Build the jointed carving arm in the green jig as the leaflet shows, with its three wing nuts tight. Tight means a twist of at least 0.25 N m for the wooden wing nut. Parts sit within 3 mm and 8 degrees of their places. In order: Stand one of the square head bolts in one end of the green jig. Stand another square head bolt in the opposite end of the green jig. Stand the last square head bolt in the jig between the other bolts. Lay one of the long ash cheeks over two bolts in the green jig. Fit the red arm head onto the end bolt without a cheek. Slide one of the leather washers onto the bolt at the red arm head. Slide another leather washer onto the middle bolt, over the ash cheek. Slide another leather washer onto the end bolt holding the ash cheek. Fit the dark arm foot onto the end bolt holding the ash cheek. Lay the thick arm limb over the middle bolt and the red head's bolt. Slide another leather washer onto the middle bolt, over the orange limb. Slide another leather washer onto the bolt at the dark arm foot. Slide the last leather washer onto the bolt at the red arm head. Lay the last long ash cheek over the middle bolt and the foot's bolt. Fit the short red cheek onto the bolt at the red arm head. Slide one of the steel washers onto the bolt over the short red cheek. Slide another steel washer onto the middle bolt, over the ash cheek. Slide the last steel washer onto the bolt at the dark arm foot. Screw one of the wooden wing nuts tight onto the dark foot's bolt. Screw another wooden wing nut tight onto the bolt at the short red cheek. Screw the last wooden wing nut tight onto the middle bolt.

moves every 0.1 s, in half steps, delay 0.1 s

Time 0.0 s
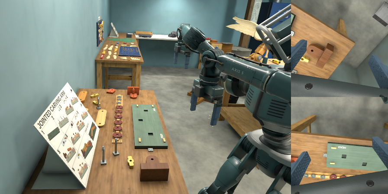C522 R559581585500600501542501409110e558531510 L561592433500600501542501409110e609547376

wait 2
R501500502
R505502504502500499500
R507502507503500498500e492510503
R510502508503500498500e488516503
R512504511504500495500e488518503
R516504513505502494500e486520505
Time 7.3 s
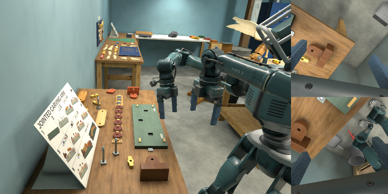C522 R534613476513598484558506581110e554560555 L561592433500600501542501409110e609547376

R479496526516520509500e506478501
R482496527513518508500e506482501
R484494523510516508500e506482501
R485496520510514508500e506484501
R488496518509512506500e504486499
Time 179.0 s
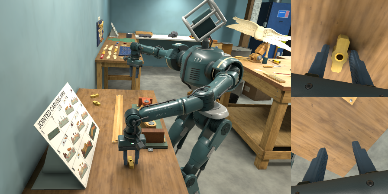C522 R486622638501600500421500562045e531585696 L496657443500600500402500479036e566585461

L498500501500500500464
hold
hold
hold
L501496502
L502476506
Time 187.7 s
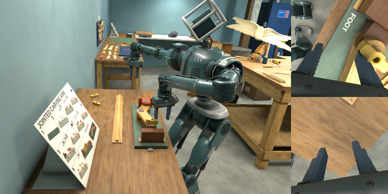C522 R486622638501600500421500562045e531585696 L532636504499600501409499458058e584571451

L480500449499478498500
L456500464500478500500
L442500489500478500500
L439500517500480500500
L447500539498480501500e441496528
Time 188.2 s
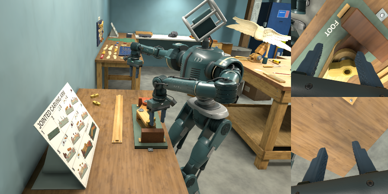C522 R486622638500600500421500562045e531585695 L521636498500600501420501440058e580572453

L465500555499480503500e447494529
L486500565501480502500e454492529
L511500558500478500500e472496519
Re500496500 L536498543500478500500
L552500520500480500500
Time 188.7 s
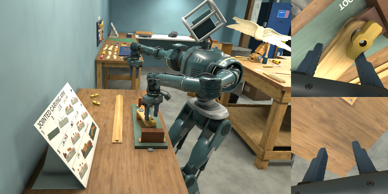C522 R486622638501600500421500562045e531586695 L520636512500600500433500425058e570570458

L553502496500480500500
L544502472502478499500
L533500456502478499500
L508500448500478500500
L480500449500480500500
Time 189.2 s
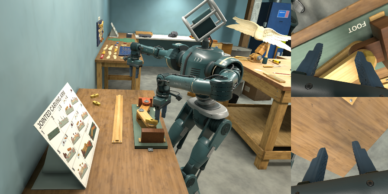C522 R487622638500600500421500562045e531585696 L529636505499600501449500414058e581570452

L454500461499480498500
L439500486499478498500
L447500500500484500480
L471500496
L490500492499518503500
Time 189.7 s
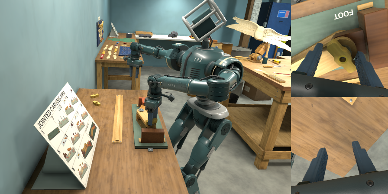C522 R486622638501600500421500562045e531585696 L518636500500600501463501407048e576571454

L497500495498552501500
L500500500500580500500
L500500500500592500500e502500499
L500500500500594500500
L500500500500594500500
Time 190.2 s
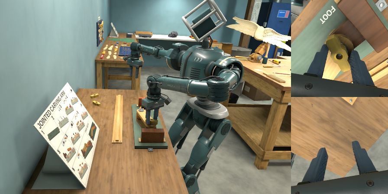C522 R486622638500600500421500562045e531585696 L518636499500600501412500452038e577571454

L500500500500586500500e502498499
L500500500500572500500
L499500498500550500500
hold
L499500498498506501500
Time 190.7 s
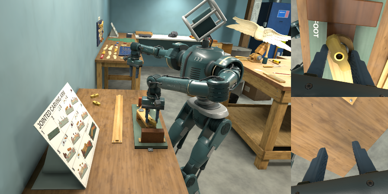C522 R486622638501600500421500562045e531584696 L518636500500600501400500505038e577572454

hold
hold
L499500498500542500500
L499500498500580500500
L499500498500560500500
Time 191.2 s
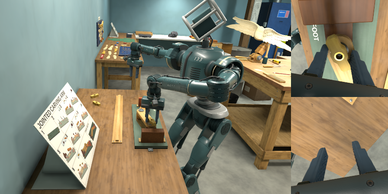C522 R486622638501600500421500562045e531584696 L518636500500600501406499535038e577572454

L499500498500524500500
hold
hold
L497500499500530500500e500494500
L497500499500556500500
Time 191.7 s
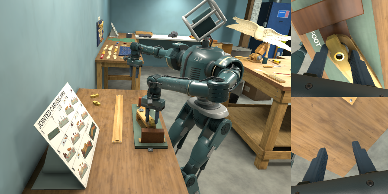C522 R486622638501600500421500562045e531585696 L518636500500600501414500551039e577572454

L497500499498542501500
hold
hold
R476510492 L497500499500504500506
R449518486500502500500 L499496498
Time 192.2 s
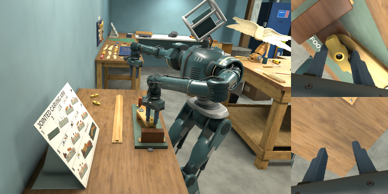C522 R485623638500600500421500562045e530584695 L518636499500600500425500566045e577572454

R427526477 L503476498
R412532473500502500500 L513456494
R406534472 L541460475
R405534470500502500500 L571476454e581488466
R407534469 L587486443e600496466
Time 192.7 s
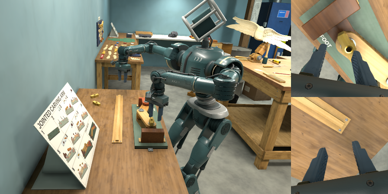C522 R462632631501600501423501563045e512573686 L526628494500600500426500567045e587568450

R405534470498502501500 L589490442e611498471
R406536472498504501500e432478432 L587492443
R406536472e435480426 L588492445
R403534472500502500500 L590492444
R406536472500502500500 L589492442
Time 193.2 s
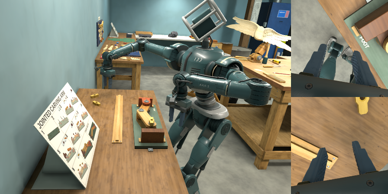C522 R436641624502600501424501565045e493567666 L550626479499600500426499567045e618570445

R409534473 L587490443
R415532475500502500500 L588490445
R436524481 L588492445
R459518487 L587492443
R479508495 L584490445
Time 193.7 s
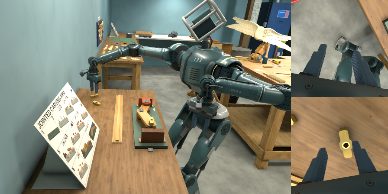C522 R417649618502600501425501566045e483574644 L574623463499600500426499567045e648576454

L577492450
L559494462
L539496476
L518498488
hold
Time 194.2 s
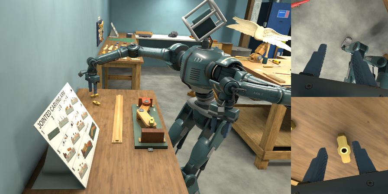C522 R416649618502600501425501566045e483574643 L588622454499600500425500567045e662579463

hold
hold
hold
R505510511501502502500
R510522522501504502491
R510532522
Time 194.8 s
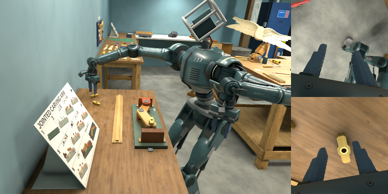C522 R417650619501600502426500567044e483574646 L588622454500600500425500567045e662579462

R506538513
R503532505
R501524502
hold
R500504500
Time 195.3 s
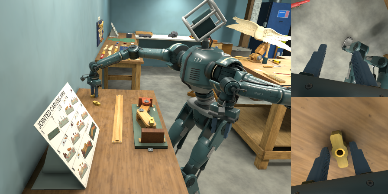C522 R418658622501600502426500567036e483578646 L588622454500600500425500567045e662578462

hold
R500500500500500500465
hold
hold
hold
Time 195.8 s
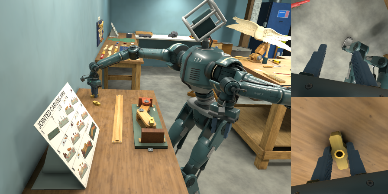C522 R418658622501600502426500567026e483578646 L588622454500600500425500567045e662578462

R503488498
R511466495500498500500
R532456483500492500500
R565462463500482500500
R587472450500476500500e524464549
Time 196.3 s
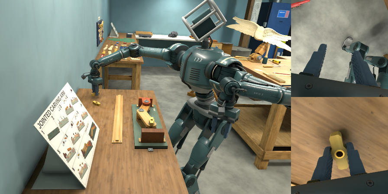C522 R423652619501600502423499564025e486572654 L588622454500600500425500567045e662578462

R594476446500474500500e523468540
R594478446499474498500
R595478447501474497500
R595478447501474497500 L500500500
R594478446499474498500
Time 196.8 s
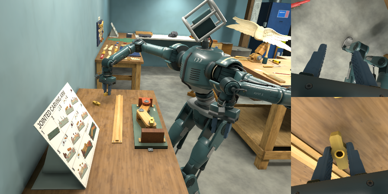C522 R448645605500600502410499544025e491566662 L588622454500600500425500567045e662579462

R594478446500474500500
R595476447500474500500e498484494
R593478449501474497500e493480483 Le497504499
R595478447501474497500e489480473
R595480447501474497500e486480466
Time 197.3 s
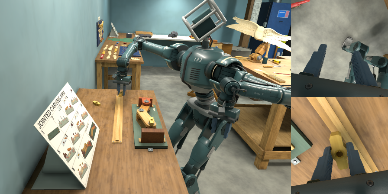C522 R474639591500600502402500520025e490562659 L588622455500600500425500567045e661579462

R594478446500474500500
R592478447499474498500
R590480451499476498500
R574482459499480498500
R553488471499484498500
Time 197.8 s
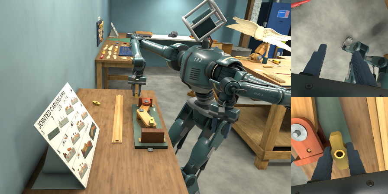C522 R498633577500600502400500497025e486557646 L588622454500600500425500567045e662579462

R532494483
R513498494500498500500
hold
hold
hold
R510502490500498500500
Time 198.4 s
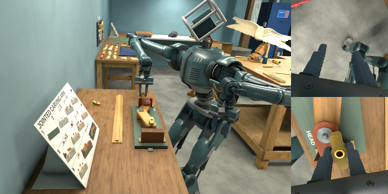C522 R504632574500600502400500491025e485556642 L588622454500600500425500567045e662579462

R523504480
R529504478e494490463
R524506481
R514508488
R507510493
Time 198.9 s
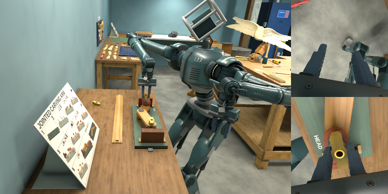C522 R509633569500600502400500491025e483555634 L588622454500600500425500567045e662579462

R503514498
R501520502502506499500
R500514500500532500500
R500506500500562500500
R500506500500580500500e500496500
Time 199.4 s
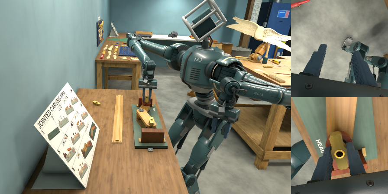C522 R510636569500600502400500507025e483556633 L588622455500600500425500567045e662579463

R500506500499586498500
R500506500499588498500
R500506500500590500500e501496497
R500506500500588500500
R500506500499586498500
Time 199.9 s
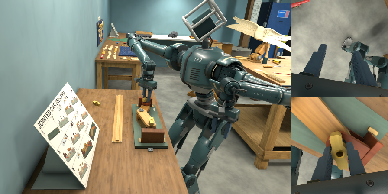C522 R510636569500600502436498577025e483555633 L588622455500600500425500567045e662579463

R500506500499576498500
R500506500499562498500e502496499
R500506500500536500500
R500506500500514500500
hold
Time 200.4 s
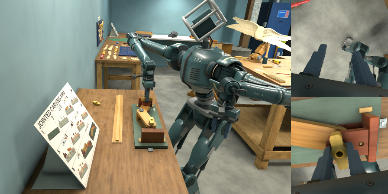C522 R510636569500600502483498598025e484554633 L588622454500600500425500567045e662579462

hold
R500506500499500498533
hold
hold
hold
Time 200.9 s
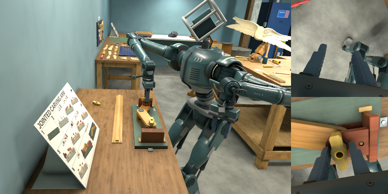C522 R510637569501600502483498599042e483554633 L588622454500600500425500567045e662579462

hold
hold
R483500504501496502500
R457498512501488502500
R446498527498482501500
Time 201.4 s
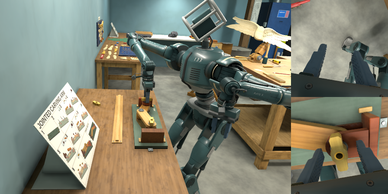C522 R508637570500600502481498598058e484555636 L588622454500600500425500567045e662579462

R453500544498480501500
R477500552500480500500
R507502553501480502500
R529502543501480502500
R545500527500480500500
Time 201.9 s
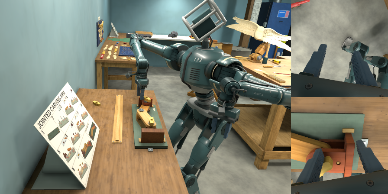C522 R502637581500600501463499593059e487558651 L588622454500600500425500567045e662579462

R552500506502480499500
R551500480502478499500e487482449
R536500456502478499500
R513500441499480498500
R486500440499480498500
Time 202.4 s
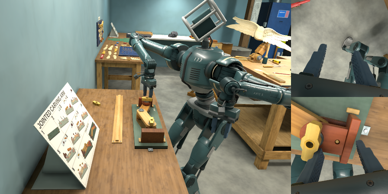C522 R513637578500600502446498584058e484555639 L588622454500600500425500567045e661579462

R462500448500480500500
R445500465498480501500
R435500486498482501500
R440500512500482500500
R455500538500480500500
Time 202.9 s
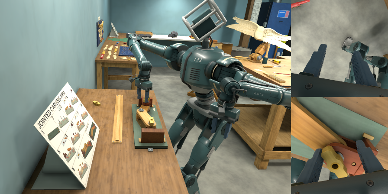C522 R500637568501600502431499573059e483557637 L588622454500600500425500567045e662579462

R480500552500480500500
R506500554501480502500e516500555
R528502544501480502500e513496537
R545502530500480500500
R553502507500480500500
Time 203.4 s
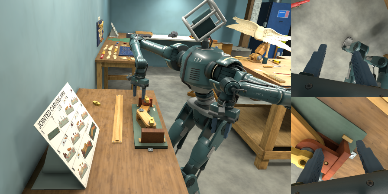C522 R500637580500600502419499558058e487558650 L588622454500600500425500567045e662579462

R552500477500480500500
R539500454502480499500
R517500440501478497500
R491498436499480498500
R468498439497480499500
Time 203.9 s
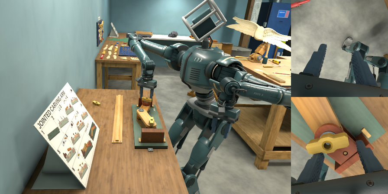C522 R509637571501600502409500541058e483557634 L588622454500600500425500567045e662579462

R453500459500480500500e496500476
R441500484500482500500e500502500
R442500511498482501500e504502527
R457500536498480501500e507506549
R481500550499480503500
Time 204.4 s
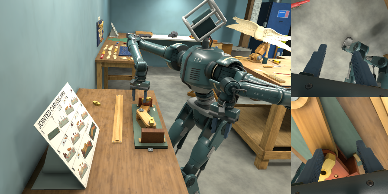C522 R496637566501600502403500524059e483557637 L588622454500600500425500567045e662579462

R503500554501480502500
R524502546500480500500
R544502533500480500500
R555502506502480499500
R555500477502480499500
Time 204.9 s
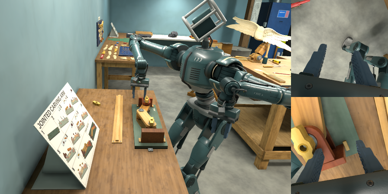C522 R501637577500600501400500505058e485558645 L588622455500600500425500567045e662579463

R543500454502480499500
R524500440500480500500e489488423
R499500435499480498500
R474498438499480498500
R458498456500480500500
